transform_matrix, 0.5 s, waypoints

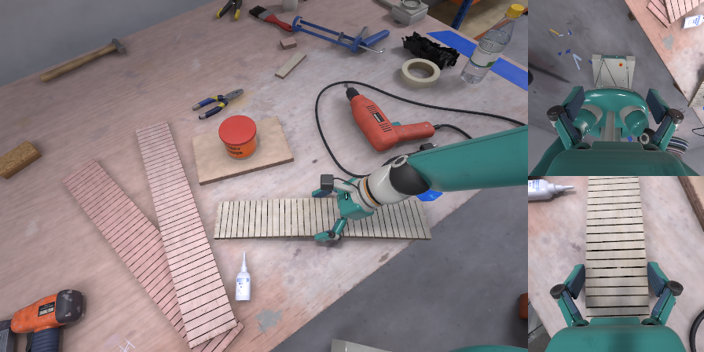R 421 -446 28, 63 12 -77, 18 -98 0, 93. L 438 -18 264, 0 0 -100, 0 -100 0, 96. Camera 440 -168 651, 17 -50 -85, -97 -21 -7
right matrix: 0.757 0.184 0.627 0.421 0.140 -0.983 0.118 -0.446 0.638 -0.001 -0.770 0.028; gripper: 0.093
left matrix: 1.000 0.000 -0.002 0.438 0.000 -1.000 0.000 -0.018 -0.002 0.000 -1.000 0.264; gripper: 0.096

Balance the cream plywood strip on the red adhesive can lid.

right matrix: 0.756 0.184 0.628 0.420 0.142 -0.983 0.116 -0.446 0.639 0.001 -0.769 0.065; gripper: 0.084
left matrix: 1.000 0.000 -0.001 0.438 0.000 -1.000 0.000 -0.018 -0.001 0.000 -1.000 0.264
